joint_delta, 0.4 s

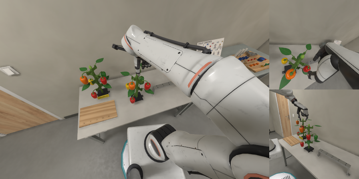R joints -21 -21 121 -54 70 46, 488 59 496, 2 -1 -100, 85 -53 2, 32, tips 22 30 176, 22 103 178, 9 62 105, -14 57 94, -31 56 85. Torso joints 572. Base. Camera 14 150 910, 60 -6 -80, -9 -100 0

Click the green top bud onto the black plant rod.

R487449516494554466500t500500500i500500500m500500500r500500499l501500500 B500500500
